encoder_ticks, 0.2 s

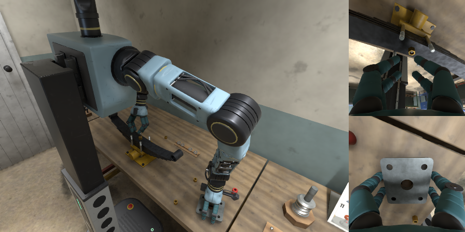R joints 25 85 -96 99 -125 24 17, 193 -463 24, 0 0 -100, -93 -35 0, 92, tips 19 -54 131, 19 54 132, -19 53 131, -19 -53 131. L joints 84 21 -125 120 -93 49 28, 203 18 178, -35 -15 -93, 40 -92 0, 27, tips 19 22 131, 19 -21 131, -19 -19 130, -19 19 130. Torso joints 891. Base. Camera -245 -627 740, 64 56 -52, 66 -75 2
2338,3012,957,3172,631,2320,2237,92,19,-54,131,19,54,132,-19,53,131,-19,-53,131,3009,2285,626,3415,985,2604,2370,27,19,22,131,19,-21,131,-19,-19,130,-19,19,130,891,0,0,2048

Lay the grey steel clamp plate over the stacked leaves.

2338,3013,958,3174,628,2321,2241,86,19,-51,131,19,52,132,-19,52,131,-19,-51,131,3068,2425,579,3502,916,2590,2462,27,19,21,131,19,-22,131,-19,-21,131,-19,21,131,891,0,0,2048
